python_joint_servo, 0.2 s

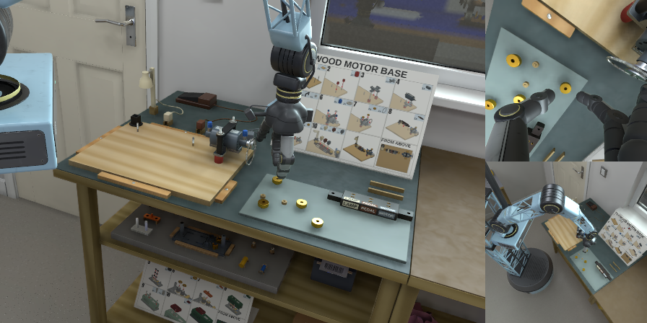R joints 0 50 17 106 -29 28 -41, 683 146 58, 0 0 -100, 21 98 0, 38, tips 0 -32 176, 30 125 156, 0 29 178, -30 125 157. Torso joints 600. Base. Camera 206 -774 615, 33 81 -48, 94 -33 8
arm.servo_j([0.003, 0.869, 0.301, 1.853, -0.503, 0.492, -0.716])
arm.gripper.move(0.038)
arm.move_thumb(0.000, -0.032, 0.176)
arm.move_index(0.030, 0.125, 0.156)
arm.move_middle(0.000, 0.029, 0.178)
arm.move_ring(-0.030, 0.125, 0.157)
torso.move(0.600)
base.move(0.000, 0.000, 0.000)

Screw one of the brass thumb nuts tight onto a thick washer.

arm.servo_j([0.002, 0.877, 0.298, 1.849, -0.505, 0.489, -0.716])
arm.move_index(0.030, 0.125, 0.157)
arm.move_middle(0.000, 0.030, 0.177)
arm.move_ring(-0.030, 0.125, 0.156)
